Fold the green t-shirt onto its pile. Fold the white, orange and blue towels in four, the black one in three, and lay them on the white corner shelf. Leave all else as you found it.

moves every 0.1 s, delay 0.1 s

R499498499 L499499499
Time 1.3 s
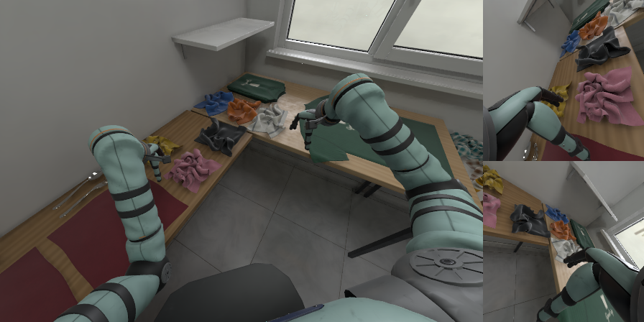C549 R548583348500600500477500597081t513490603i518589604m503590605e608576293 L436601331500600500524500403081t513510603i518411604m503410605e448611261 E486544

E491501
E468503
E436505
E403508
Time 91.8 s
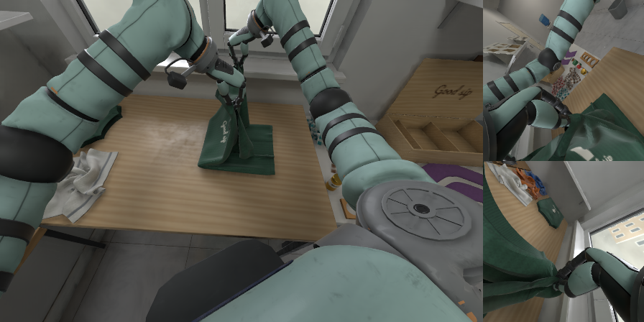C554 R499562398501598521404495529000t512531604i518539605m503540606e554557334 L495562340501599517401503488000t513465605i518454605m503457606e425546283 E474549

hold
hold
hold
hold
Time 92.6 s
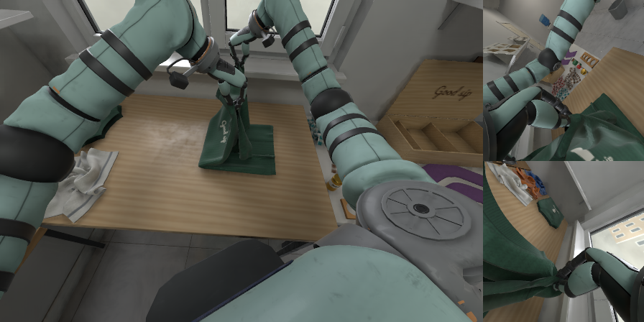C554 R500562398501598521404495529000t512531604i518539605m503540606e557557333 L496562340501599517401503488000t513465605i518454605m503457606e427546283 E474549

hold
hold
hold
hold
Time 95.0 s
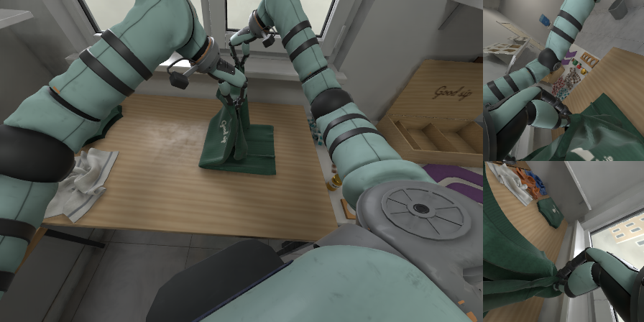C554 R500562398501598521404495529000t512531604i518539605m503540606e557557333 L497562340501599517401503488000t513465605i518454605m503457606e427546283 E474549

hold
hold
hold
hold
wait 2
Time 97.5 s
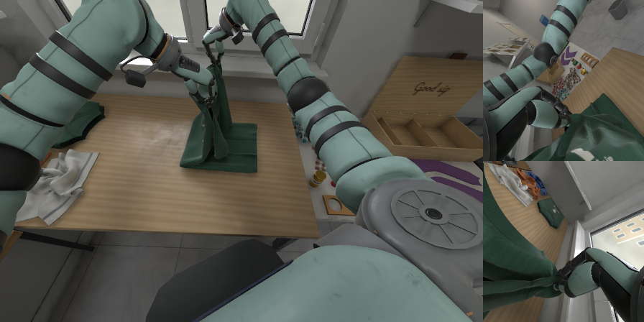C554 R479562399501598520404495526000t512531604i518539604m503540606e540551334 L478562341501598517401503485000t513465605i518454605m503457606e415548279 E474549

R489498498 L490498499 B496493498
R492498498501499500500 L493499498 B497495498
R495497498 L495499498 B498497499
hold
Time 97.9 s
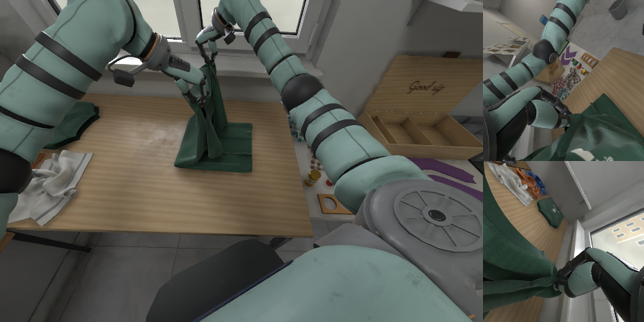C554 R474562399500598521403495525000t512531604i518539604m503540606e536550333 L473562341501599517401503485000t513465605i518454605m503457606e412548278 E474549

hold
hold
R500499498
hold
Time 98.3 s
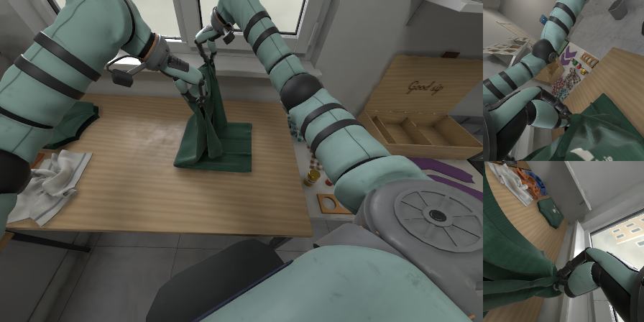C554 R474562399500598521403495525000t512531604i518539604m503540606e536550333 L473562341501599517401503485000t513465605i518454605m503457606e412548278 E474549

L500498498
hold
hold
hold
R505503498 L504503498
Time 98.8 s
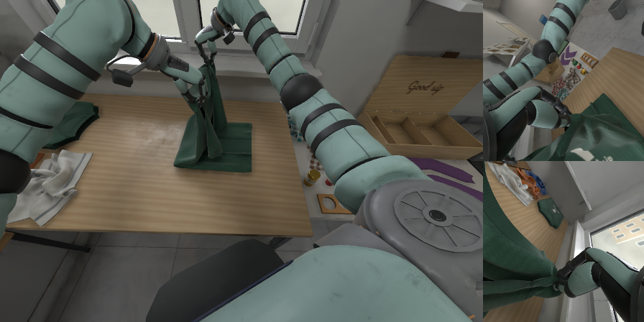C554 R474562399500598521403495525000t512531604i518539604m503540606e536550333 L473562341501599517401503485000t513465605i518454605m503457606e412548278 E474549

R510509497500499501500 L510509498
R516514497499499502500 L515514498500501500500
R520518498499499503500 L518519498500502500500
R522523498499498503500 L521524498
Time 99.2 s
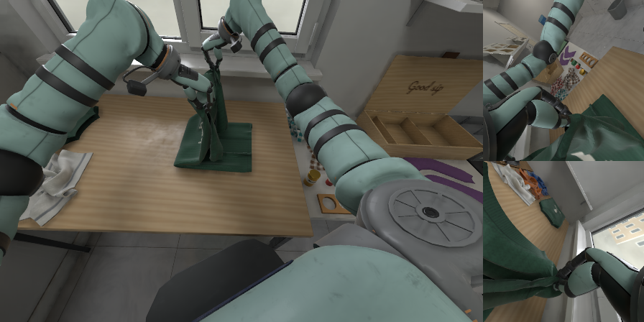C554 R479567399498598520403493524000t512531604i518539604m503540606e541555334 L478567341501599517401503486000t513465605i518454605m503457606e414551278 E474549

R524527498499498503500 L523527498501501500500
R523529497499498503500 L522529497501502500500
R523530497499498503500 L521529497500502501500
R521531498498498503500 L520531497
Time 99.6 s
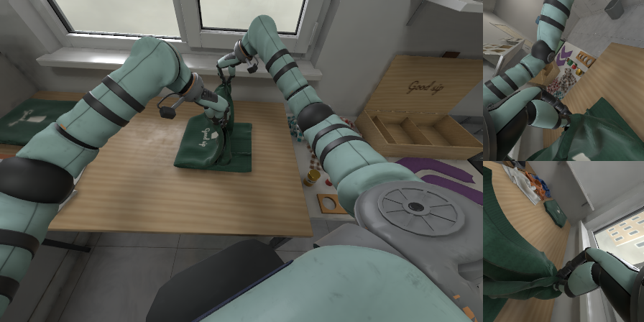C554 R489580399493598519403489521000t512531604i518539604m503540606e551566332 L488580341501598517401503488000t513465605i518454605m503457606e419558279 E474549

R520532498498498503500 L519532497500501501500
R518532497499498504500 L518532497499502501500
R518532497499498504500 L517532498499502502500
R517534498499499504500 L516533498499501502500
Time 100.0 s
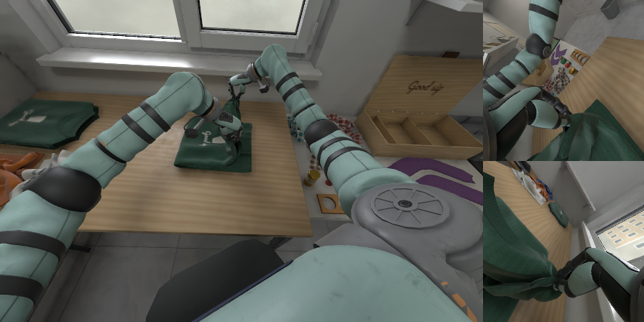C554 R498595398486598517403483518000t512531604i518539604m503540606e558576328 L496596340499599516400500490000t513465605i518454605m503457606e426566280 E474549

R515534498499499504500 L514534497499501502500
R513534497499498504500 L513534497499501503500
R512535497498498504500 L512534497499501504500i498524486
R510531498498499504500i496476485 L510531497499501505500e518501502
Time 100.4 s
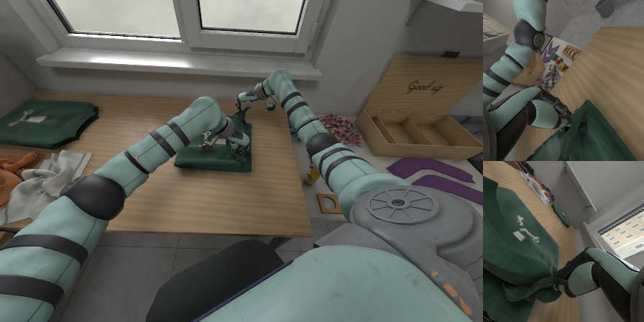C554 R504612398479597514404477516000t512531604i518539604m503540606e562584324 L503612340495599513400496492000t513465605i518454605m503457606e434572279 E474549

R507527498499499504500 L507527498498501506500e516493504
R504521498499499503500 L505520498499501505500e515492504
R503515498499499502500 L503514498499501503500e511494502
R501507498 L501506498e507497501
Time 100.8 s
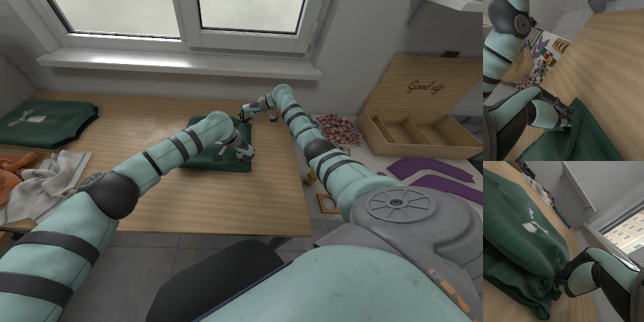C554 R507623398474596511405472515000t512531604i518539604m503540606e560588321 L505623340487599511401488494000t513465605i518454605m503457606e441571280 E474549

L499501499
hold
hold
hold
R501496498500500502500t506538477 L501496498501500501500
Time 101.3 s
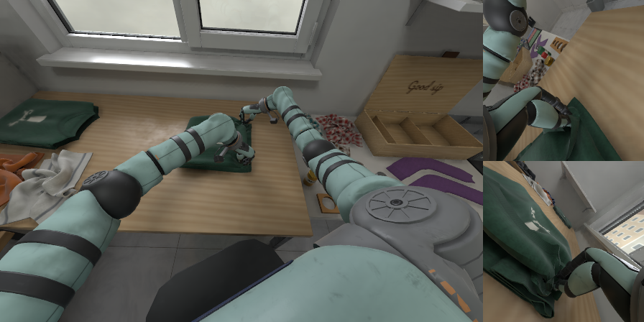C554 R507624398473596511405471515000t512531604i518539604m503540606e560588322 L506625340487599511401487495000t513465605i518454605m503457606e442570281 E474549

R502493498500500504500t505531484i497483490m501491493 L502493498500500502500t504467482i499518491m501509494e503491503
R503493499500500504500t502509496i499503499m500507498 L502493499500500503500t501492495i499501498m500494498e505487503
R504494499501500504500t501488500i501521501m500520499 L503494499t500515499i500486500m500481500e506490503
R503494498t501483500i500521501m499522500 L503495498500500501500t500521499i501484500m500485499e505493502
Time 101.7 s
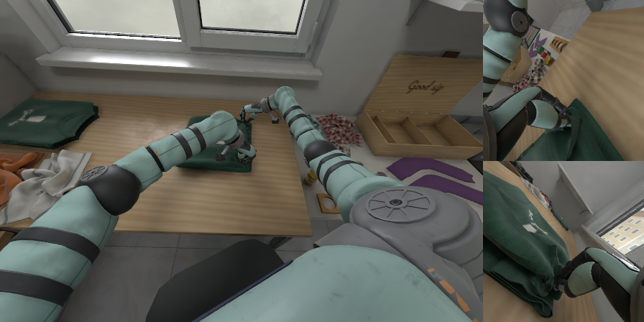C554 R508623398469594511407467515000t512531604i518540605m504543606e561589321 L506623340484598511401484494000t513465605i516453605m504455605e443567281 E474549

R502495498500500501500t501481500i499523499m500519499 L503495498t500523499i501484500m500485500e505494501
R503496498t500491500i499511499m500507499 L503496498t500511500i501493500m500493500e505495501
R505496498t500498500i500503500m500501500 L504497498e506495501
R508496497 L507497499501499499500i500501501e506495500
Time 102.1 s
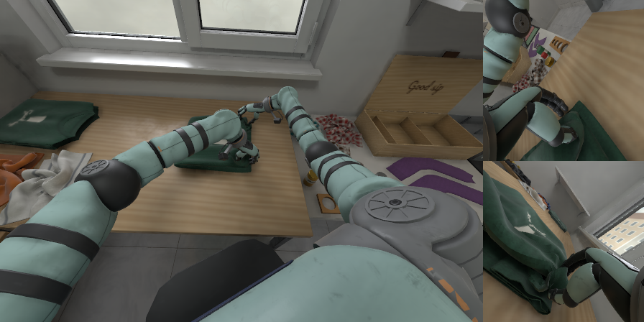C554 R510622397466593512408465515037t513515604i517565604m503565605e562589321 L508622340483598511402484494036t513485604i518436605m504437605e444564282 E474549

R511495496 L510496500502498498500t500499500e506496500
R514495495m500499500 L513495500503498496500i500501500e507496501
R515495495 L515495500503498495500e508495501
R516496495 L516495500503498494500e508495501
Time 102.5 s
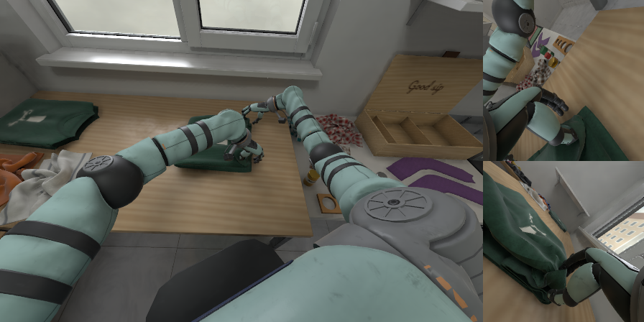C554 R515620396466593512408465515036t513515604i518564605m503564605e566590319 L513621340486598513401487492036t513485604i518437606m504436605e446562283 E474549

R516496495 L515495501503498493500e507497501
R516495496500500499500 L515495501502497492500e506497500
R515493496500500498500 L514494500502496492500e504496501
R512489496499501497500 L511489499503496492500e499493502
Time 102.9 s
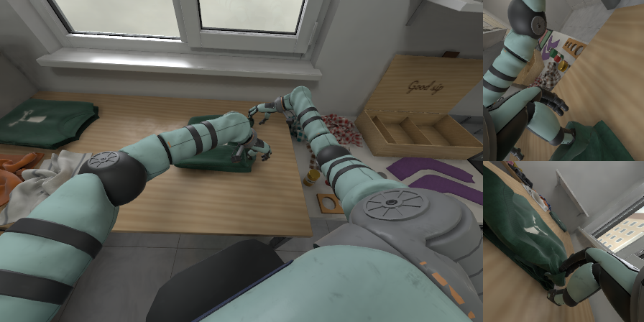C554 R522619395467594512407465515035t513515604i518564605m503563605e571590318 L520619341495599516401497488035t513485604i518437605m504436605e449559283 E474549

R508484498499502496500 L508484497502496493500
R502477499499503495500 L502478497501496495500
R497473498499503494500 L497474498501496497500
R492472498499504494500 L492473499500496499500
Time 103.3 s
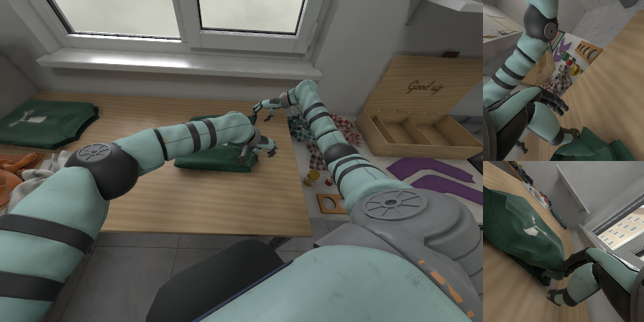C554 R526613395473596511406471518035t513515604i518563605m503563605e575588318 L524613341504598519402507481035t513485604i518437605m504436605e446554284 E474549

R490476499499504494500 L490477498499496499500
R493486499 L494486498
R497494498500501499500 L498494498500499500500
hold
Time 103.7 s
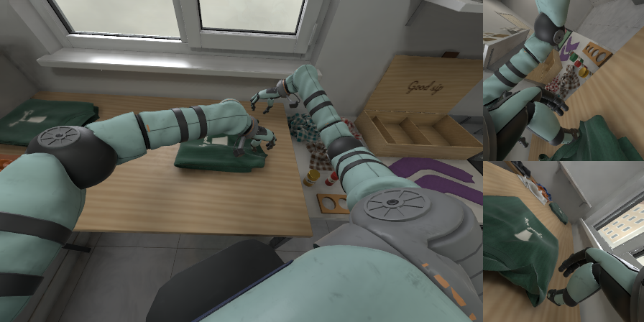C554 R523605395481598511405479523035t513515604i518563605m503563605e576583320 L521604342504598519403509476035t513485604i518437605m504436605e441548285 E474549

hold
hold
hold
hold
hold
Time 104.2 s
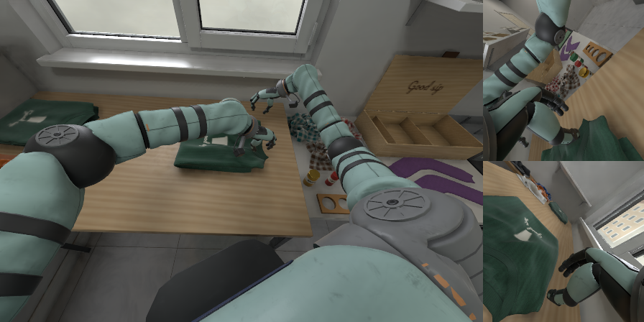C554 R523604395482598511405479524035t513515604i518563605m503563605e576583320 L521604341504598519403509476035t513485604i518437605m504436605e441547285 E474549

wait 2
R500497499 L499498499
Re498503503 Le500504501
R499497498e499506504 Le499505502
Re501507504 Le498505503
Re501507505 L500496498e498504504
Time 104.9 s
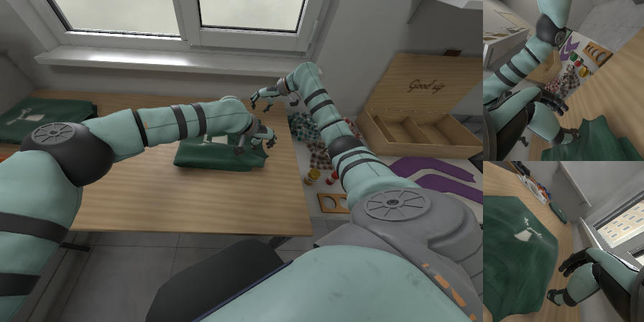C554 R523602394482598511405479524035t513515604i518563605m503563605e577583320 L521603341504598519403509476035t513485604i518437605m504436605e441546285 E474549

Re502509506 Le497505504
R500496498e503510507 Le496506505
Re503511508 Le496507505
Re503512508 Le496508506
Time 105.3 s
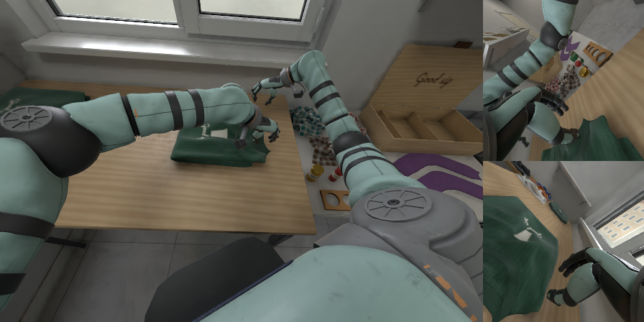C555 R525595391482598511405480524035t513515604i518563605m503563605e580580319 L523595338504598519403509476035t513485604i518437605m504436605e440540283 E474549

Re503512509 Le496508506
Re503512509 Le496509506
Re503512509 Le496509506
Re502512510 Le497510506
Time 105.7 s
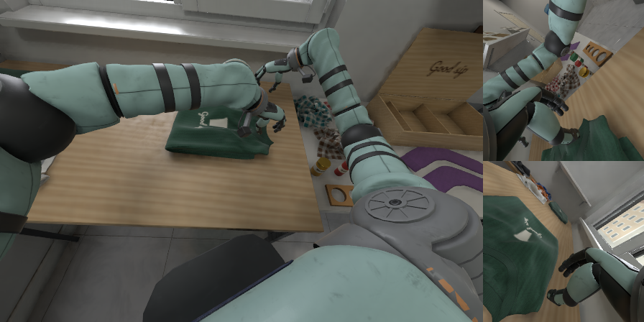C558 R528585386482598511405480524035t513515604i518563605m503563605e585575317 L526585333504598519403509476035t513485604i518437605m504436605e440533281 E474549

Re502511510 Le497511506
Re502511510 Le497511506
Re501511510 Le497511506
Re501511510 Le497512506
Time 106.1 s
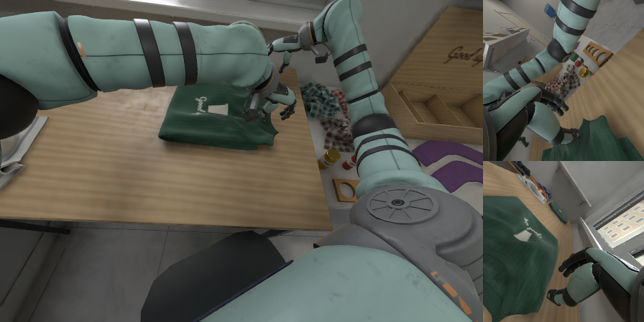C560 R531573380482598511405480524035t513515604i518563605m503563605e590569314 L529573327504598519403509476035t513485604i518437605m504436605e441524278 E474549

Re501510509 Le498512505
R500499499e500509508 L500499498e499511505
Re499507507 L499499498e499509504
Re499506505 L499499498e499509504
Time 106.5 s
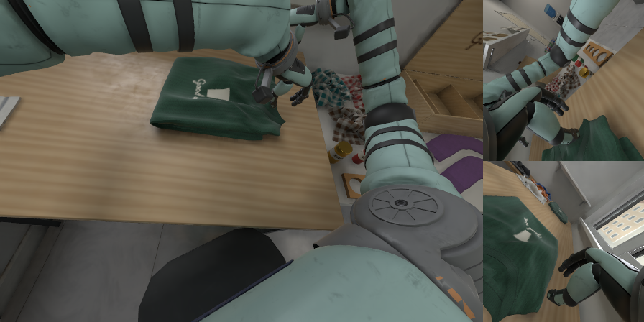C563 R534562374482598512405480525035t513515604i518563605m503563605e594562312 L532562321504598519403509477035t513485604i518437605m504436605e442517275 E474549

R499499498e499505504 Le500508503
Re498505504 L500500499
hold
R500499499
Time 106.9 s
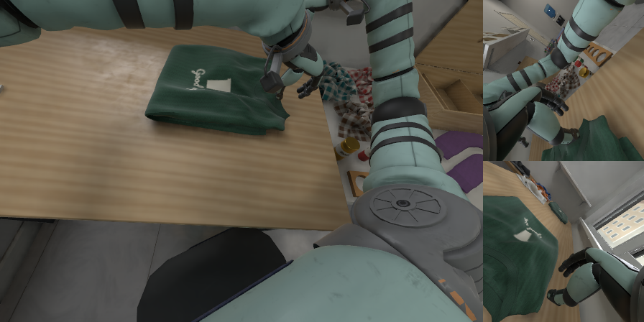C564 R535557371482598512405479525035t513515604i518563605m503563605e596558310 L533557318504598519403509477035t513485604i518437605m504436605e443514273 E474549

L499499498
hold
hold
hold
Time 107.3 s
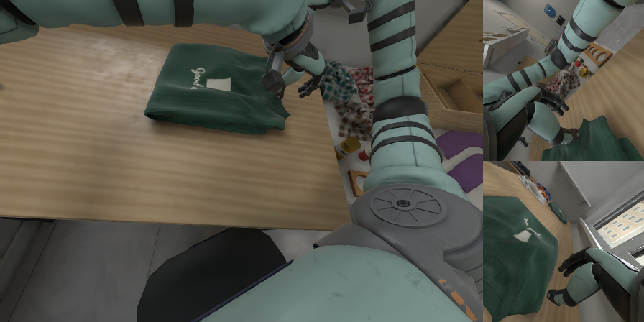C564 R536556371482598512405479525035t513515604i518563605m503563605e596558310 L533556318504598519403509477035t513485604i518437605m504436605e443514273 E474549

Re504493499
Re512481495
Re515473493
Re514472492
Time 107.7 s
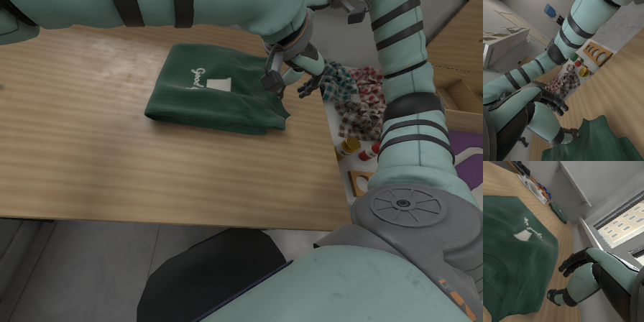C564 R535557371482598511405480525035t513515604i518563605m503563605e599554309 L533557318504598519403509477035t513485604i518437605m504436605e443514273 E474549

Re510471494
Re508472493
Re504479496
hold
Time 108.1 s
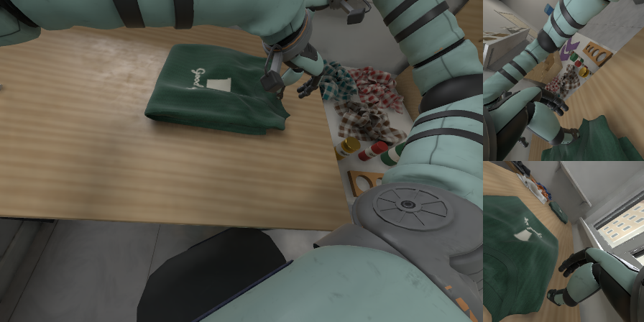C564 R536557372482598511405480525035t513515604i518563605m503563605e605540305 L533557318504598519403509477035t513485604i518437605m504436605e443514273 E474549

hold
hold
hold
hold
Le499520506
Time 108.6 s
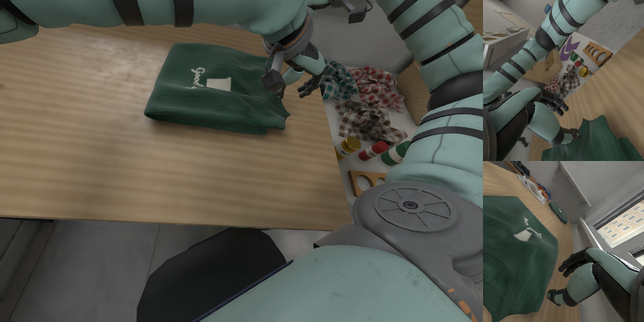C564 R536556371482598511405479525035t513515604i518563605m503563605e605537304 L533556318504598519403509477035t513485604i518437605m504436605e443514273 E474549

Le499536510
Le502541509
Le506542507
Le510543505
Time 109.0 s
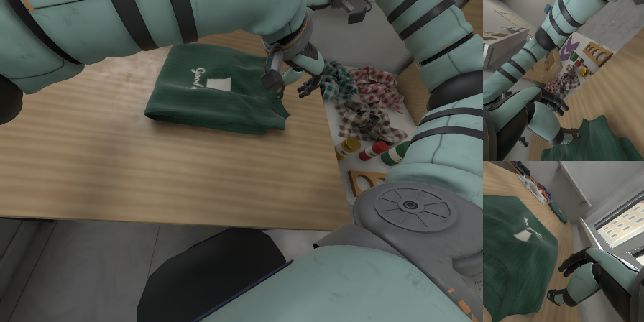C564 R536557372482598511405479525035t513515604i518563605m503563605e605538304 L533557318504598519403509477035t513485604i518437605m504436605e443526276 E474549

Le512538503
hold
hold
hold
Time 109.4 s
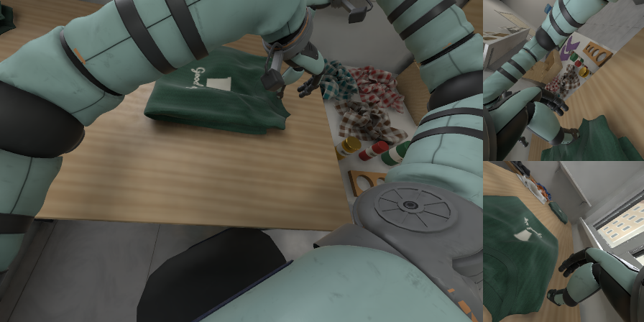C564 R536556371482598511405479525035t513515604i518563605m503563605e605537304 L533556318504598519403509477035t513485604i518437605m504436605e446539277 E474549

hold
hold
B500500503
B501500513
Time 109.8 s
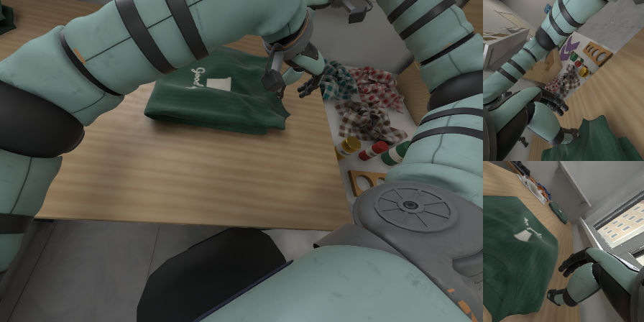C564 R536556371482598511405479525035t513515604i518563605m503563605e605537304 L533556318504598519403509477035t513485604i518437605m504436605e446539277 E474549

B501499527
B501499541
B502499552
B503499560
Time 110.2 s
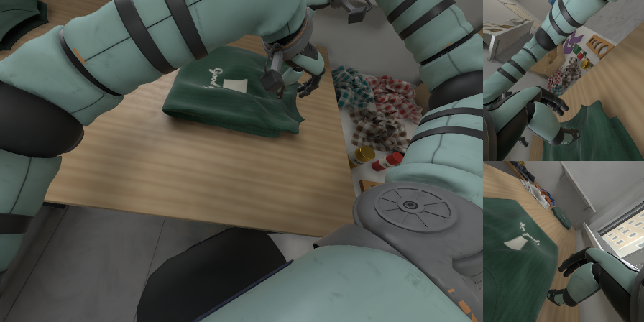C564 R535556371482598511405479525035t513515604i518563605m503563605e607537302 L533557318504598519403508477035t513485604i518437605m504436605e447539279 E474549

B503499567
B503498571
B503498571
B503499568
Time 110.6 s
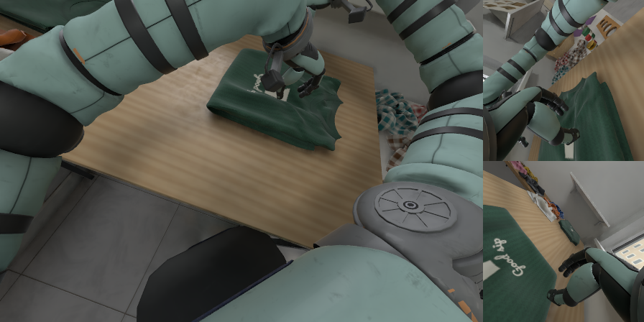C564 R536556371482598511405480525035t513515604i518563605m503563605e608537301 L533556318504598519403509477035t513485604i518437605m504436605e448539279 E474549

B503499562
B503499554
B502499544
B501499531
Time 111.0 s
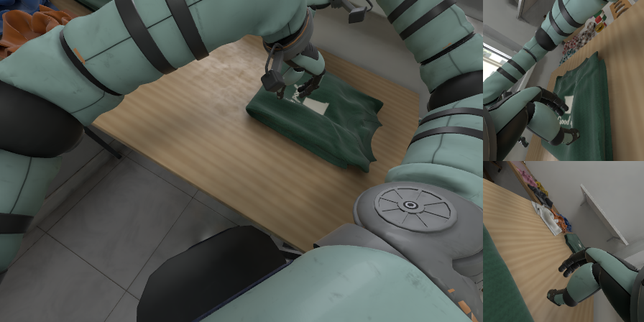C564 R536556371482598511405480525035t513515604i518563605m503563605e607537303 L533556318504598519403509477035t513485604i518437605m504436605e448539278 E474549

B501500516
hold
hold
hold
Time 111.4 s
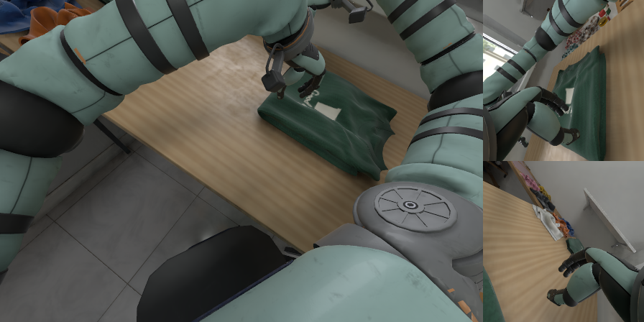C564 R536556371482598511405479525035t513515604i518563605m503563605e605537304 L533556318504598519403509477035t513485604i518437605m504436605e446539277 E474549

R502498499500502499500t500494500i500506500m500506500 L499498499499497500500t500506500i500494500m500494500 B500500500
R505498499499505499500t500493500i500507500m500507500 L498498500499494500500t500507500i500492500m500493500
R509498500498508499500m500506500 L497499500498491499500
R512499501497510498500 L497499501497489499500
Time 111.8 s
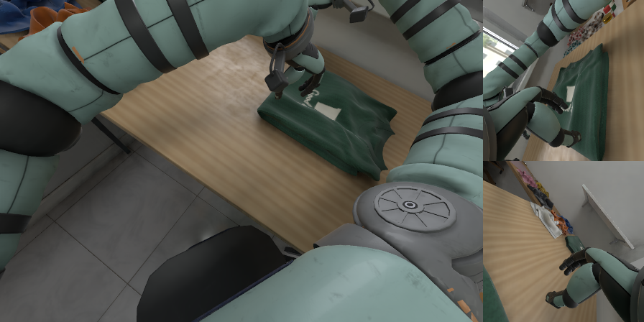C564 R537556372483598511407481530046t513510604i518569605m503569605e606536303 L533556318503598518405508471046t513490604i518431605m503431605e446538277 E474549

R513500501497512497500 L497500502497486500500
R514500501497513497500 L496500503497484499500
R513500501497513497500 L495501503496484499500
R512502501497513497500 L495502503496484499500
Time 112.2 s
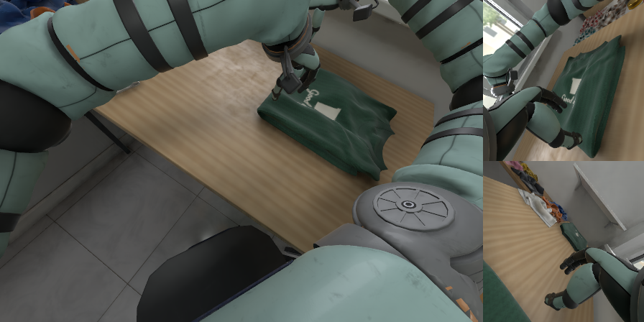C564 R544557373489599509413486548049t513509604i518570605m503570605e609533300 L531557320501599513414507450049t513491604i518429605m503430605e445536277 E474549

R512503501497514497500 L495503503497484499500
R512503501496514497500 L495503503496484499500
R511503501496513497500 L495504503496484500500
R510504501497513497500 L495504504496484500500
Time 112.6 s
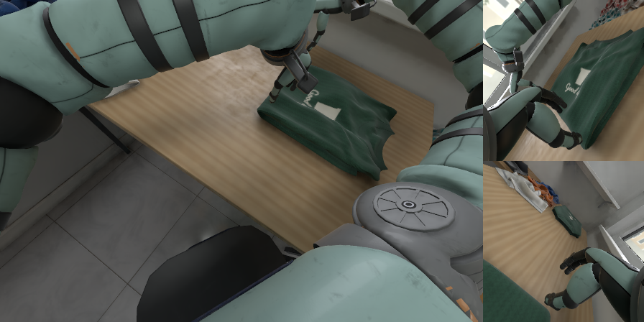C564 R549559374495600504425493566049t513509604i518570605m503570605e610529298 L529559322500600506429504430049t513491604i518429605m503430605e445533277 E474549

R509506500497514497500 L494505504496484499500
R508507500497514497500 L494507503497485499500
R507511500498513498500 L494512503498486500500
R505515500499511499500 L495515503499487500500
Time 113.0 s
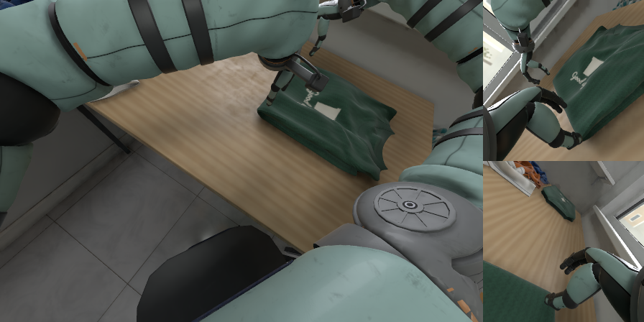C564 R554563375500600500441500580049t513509604i518570605m503570605e611528297 L527563324500600501448501415050t513491604i518429605m503430605e446531277 E474549

R504515500500509500500 L496515501500490500500
R503512499500507500500 L497513500501493500500
R501506498500504500500 L498507499
L499501499500499500500
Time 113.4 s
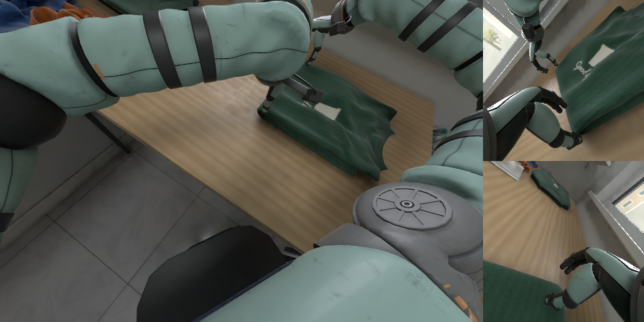C564 R555570375500600499451500587049t513509604i518570605m503570605e611528296 L526570325500600500460501408050t513491604i518429605m503430605e446533277 E474549

hold
hold
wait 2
R500499499
hold
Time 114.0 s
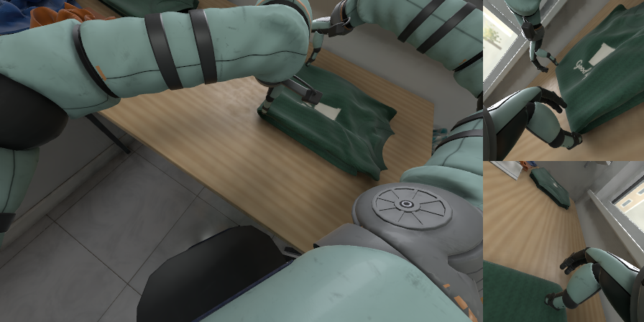C564 R555570375500600500452500588049t513509604i518570605m503570605e612528296 L526570325500600500461500408050t513491604i518429605m503430605e446533277 E474549

hold
hold
R501500498 L500500498
R502502498 L501503498
R502505498 L501505499
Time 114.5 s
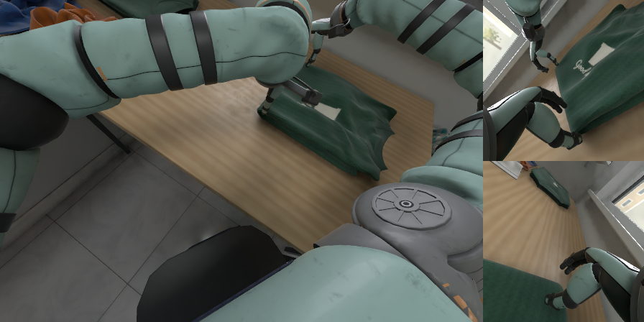C564 R556571375500600500452500588049t513509604i518570605m503570605e612528296 L526571325500600500461500408050t513491604i518429605m503430605e446534277 E474549

R502507498 L501507499
R502507498 L501508499
R502508498 L501508499
R501508498 L500508498
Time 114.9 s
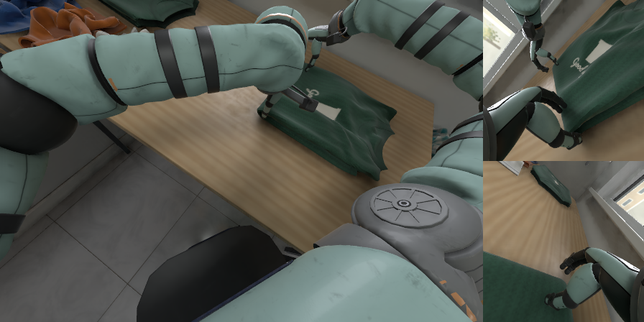C564 R557575375500600500452500588049t513509604i518570605m503570605e612528295 L527575325500600500461500408050t513491604i518429605m503430605e447536277 E474549

R501507499 L500508498
R501508499 L500508499
R500508498 L500508499
R499506498 L500506498
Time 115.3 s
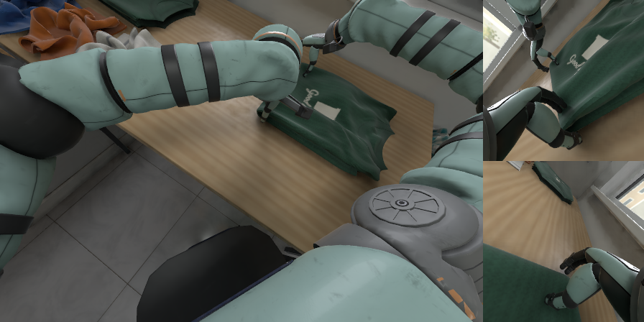C564 R558579375500600500452500588049t513509604i518570605m503570605e612529295 L527579326500600500461500408050t513491604i518429605m503430605e447538277 E474549

R500504499t500499500 L500505498
hold
Lm500500501
Rt500498501 Li500501500
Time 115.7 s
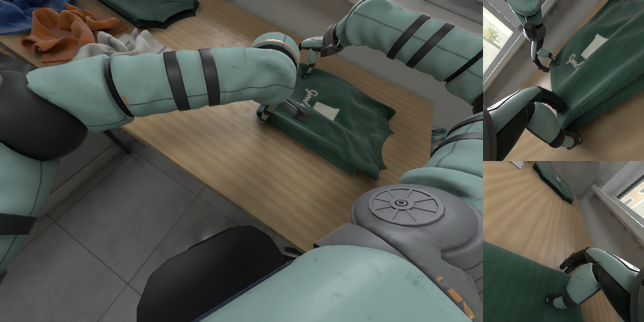C564 R558580375500600499452500588048t512509604i518570605m503570605e613530296 L527580326501600501461501408050t513491604i518429605m503429605e447540278 E474549

hold
R500503499t500502501i500497500m500497500 Lt500496500i500504500m500502500
R500503498501500500500t500504500i500495500m500495500 L500503500t500494500i500506500m500505500
R501503498i500495500m500495500 L501503501
R501503498t501504500i500495500m500495500 Lt500495500m500505500
